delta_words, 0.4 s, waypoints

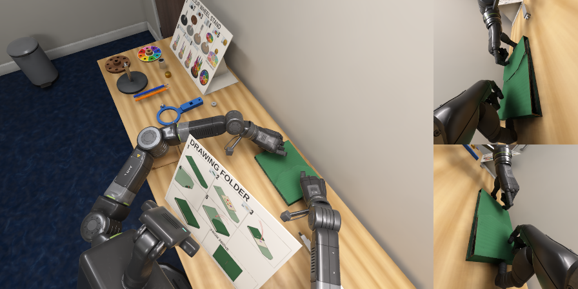R 303 874 372, 21 93 29, -7 -28 96, 29, tips 16 17 106, 16 78 109, 6 44 74, -10 40 66, -21 39 59. L 216 865 539, 50 83 23, -74 27 62, 29, tips 17 -16 107, 16 -78 107, 6 -44 75, -10 -40 66, -21 -39 60. Base. Camera 885, -2 84 55, 100 2 0

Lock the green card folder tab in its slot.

R right 2 up 5 near 4 tipaway 0 open 1t500500500i500500500m500500500r500500500l500500500 L left 2 up 6 away 3 tipaway 0 close 1t499500500i500500500m500500500r500500500l500500500 B500500500
